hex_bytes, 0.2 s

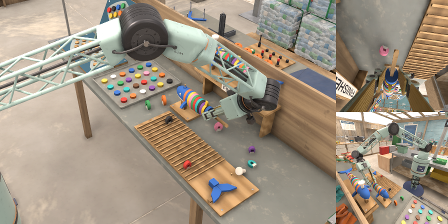R 183 926 1121, -41 71 57, -81 0 -58, 41. Base. Camera 1027, 0 63 77, 100 0 0

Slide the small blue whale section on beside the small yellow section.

7F48017F9800800800A85800800800
